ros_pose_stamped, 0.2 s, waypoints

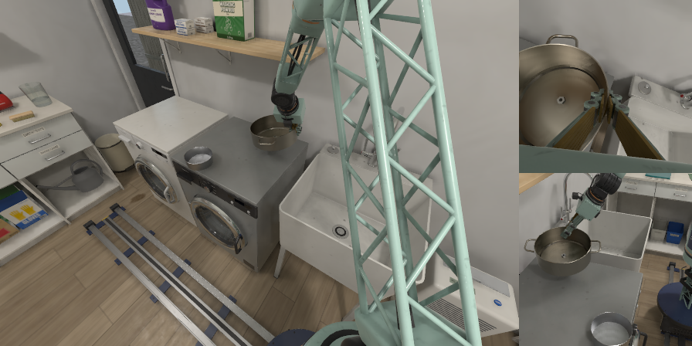R 950 -89 162, 45 -36 -82, -47 -87 12, 5. Base. Camera 63 201 742, 72 -8 -69, -11 -99 0
pose: {position: {x: 0.9501, y: -0.0888, z: 0.1624}, orientation: {x: 0.928, y: -0.215, z: 0.274, w: 0.128}}
gripper: {position: 0.0051}
base: {forward: 0.0000, left: 0.0000, turn_left: 0.000}

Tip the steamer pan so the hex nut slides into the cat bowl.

pose: {position: {x: 0.9589, y: -0.0489, z: 0.1925}, orientation: {x: 0.937, y: -0.146, z: 0.277, w: 0.156}}
gripper: {position: 0.0000}
base: {forward: 0.0001, left: 0.0002, turn_left: 0.000}
